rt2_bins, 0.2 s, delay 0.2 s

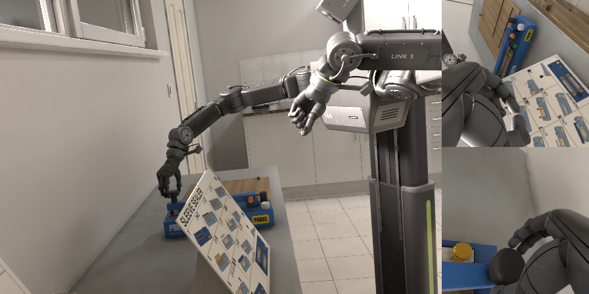R 618 -303 145, 0 0 -100, 87 50 0, 46, tips 13 10 104, 20 68 105, 5 68 105, -9 34 53, -19 33 48. L 471 269 368, 57 -2 -82, 34 92 21, 0, tips 15 -31 91, 16 -48 92, 6 -37 62, -8 -34 56, -18 -33 50. Base. Camera 1009 1031 535, -40 -90 -18, -90 42 -13

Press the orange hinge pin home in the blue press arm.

0 128 128 135 128 128 128 109 128 128 128 128 128 128 128 128 128 128 128 128 128 128 128 128 128 128 128 128 128 255 128 128 128 128 128 128 128 128 128 128 128 128 128 128 128 128 128 128
